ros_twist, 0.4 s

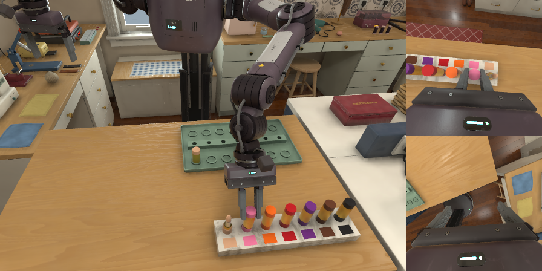R 445 -323 1184, 0 0 -100, 0 -100 0, 110. L 740 303 978, 52 16 -84, 29 -96 0, 25. Base. Camera 1072 242 1500, -74 -13 -66, -18 98 1

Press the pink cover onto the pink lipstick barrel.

right_twist: {linear: {x: 0.001, y: 0.000, z: 0.000}, angular: {x: 0.00, y: 0.00, z: 0.00}}
right_gripper: {position: 0.110}
left_twist: {linear: {x: 0.003, y: -0.003, z: -0.004}, angular: {x: -0.03, y: 0.11, z: 0.00}}
left_gripper: {position: 0.000}
cmd_vel: {linear: {x: 0.000, y: 0.000}, angular: {z: 0.000}}
